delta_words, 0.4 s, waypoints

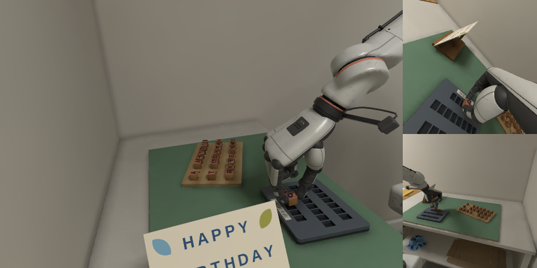R 173 366 572, 4 98 21, -98 7 -16, 5, tips 22 49 176, 23 85 178, 9 64 89, -14 61 79, -31 59 72. Base. Camera 431, -3 34 94, 100 9 0

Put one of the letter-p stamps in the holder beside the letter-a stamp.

R left 2 down 9 near 2 tipaway 0 close 5t503518495i502483495m500499501r500500500l501500500 B500500500
